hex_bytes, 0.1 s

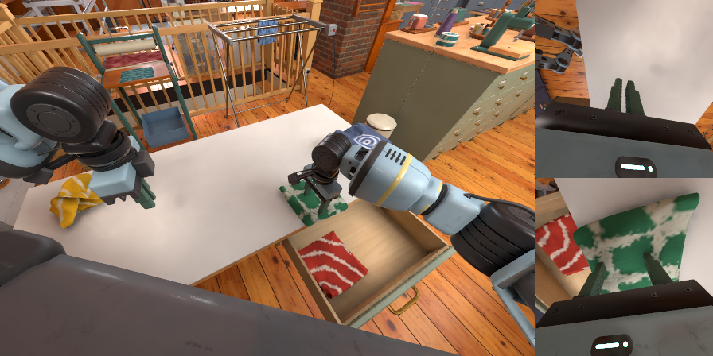R 148 503 325, 0 100 -1, -45 0 89, 66. L -248 327 215, -2 100 -1, -32 0 95, 9. Base. Head 12 50. Camera 1317, 0 77 64, 100 0 0

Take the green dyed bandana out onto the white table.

7FF7E480180080080065A800800800800800800EA4800800800800800
